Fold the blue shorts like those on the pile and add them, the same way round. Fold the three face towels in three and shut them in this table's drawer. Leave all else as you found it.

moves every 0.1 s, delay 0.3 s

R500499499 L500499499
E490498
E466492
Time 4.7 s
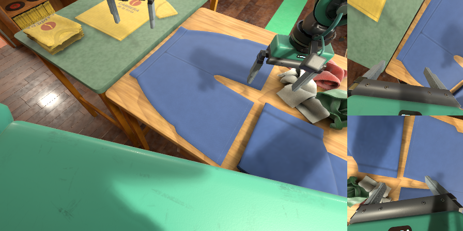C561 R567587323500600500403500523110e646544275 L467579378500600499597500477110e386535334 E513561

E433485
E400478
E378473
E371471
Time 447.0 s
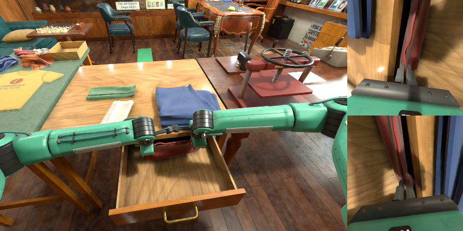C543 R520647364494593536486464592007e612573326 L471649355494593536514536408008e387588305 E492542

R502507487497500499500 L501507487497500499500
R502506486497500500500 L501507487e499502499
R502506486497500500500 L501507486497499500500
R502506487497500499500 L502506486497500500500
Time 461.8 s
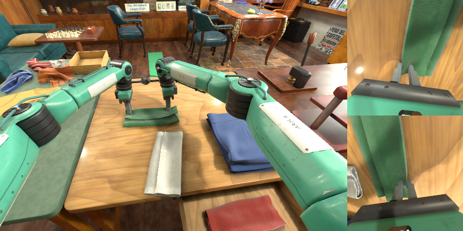C542 R491630404502599485486515598010e550567341 L445632397502599485512485402017e409573319 E492542

R501502498500500500497 L500503499501500500500
hold
L500503499501500500496
hold
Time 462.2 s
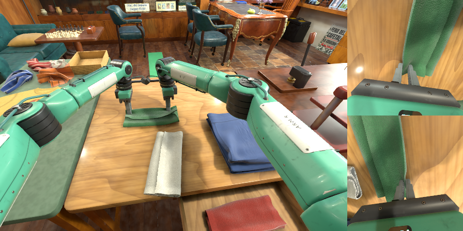C542 R491630404502599486486514598004e551567341 L445631397502599486512485402016e409572319 E492542

hold
R501501499500500499506
L500504499500500500495
hold
L500504499
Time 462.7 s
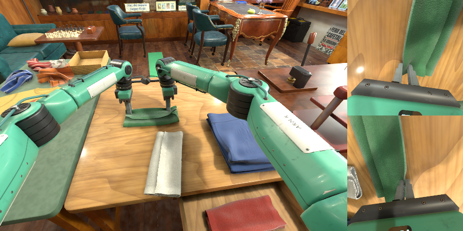C542 R491630404502599486486514598005e551567341 L445631397502599486512486402015e409573319 E492542

hold
L500504499500500500496
hold
L500504499500500500505
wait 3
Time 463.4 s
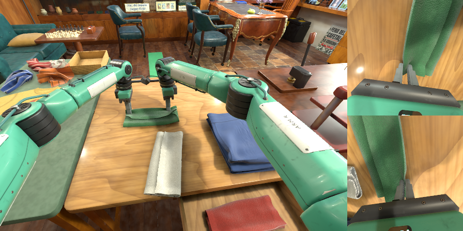C542 R491630404502599486486515598005e550567341 L445631397502599485512485402013e409572319 E492542

R501498499 L500501499
R501494499500501500500 L500496498501500501500
R501488498501502500500 L500491497501499501505
R501483498 L500486497501499500505
R502481497 L500482495501500500505
R502481496 L500481494500500500505
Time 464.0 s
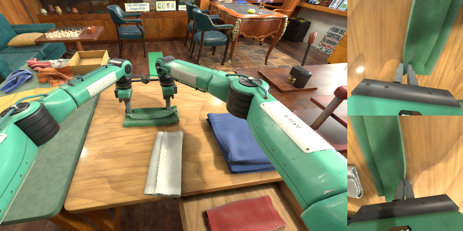C543 R491626403502599486487514598005e552565340 L445629396501599486512486402010e408572318 E492542

R502482494 L501483493500499500505
R502484493 L501484491
R501484491 L501484490499500500505
R502484491 L501483490499500500500
